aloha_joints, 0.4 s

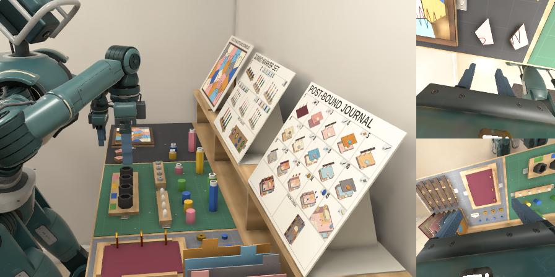R joints 110 81 -83 127 -71 109 -131, 311 -332 290, 1 0 -100, 0 100 0, 110. L joints 94 116 -117 139 -114 78 21, 202 426 64, 2 9 -100, -10 -99 -9, 44. Torso joints 390. Base. Camera 325 -1344 652, 16 94 -31, 99 -16 2
[1.637, 2.031, -2.036, 2.427, -1.993, 1.357, 0.365, 0.40, 1.928, 1.416, -1.447, 2.218, -1.237, 1.907, -2.280, 1.00, 0.390, 0.000, 0.000, 0.000]

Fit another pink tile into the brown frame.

[1.677, 1.840, -2.087, 2.372, -1.934, 1.352, 0.797, 0.40, 1.928, 1.416, -1.447, 2.218, -1.237, 1.907, -2.280, 1.00, 0.390, 0.000, 0.000, 0.000]
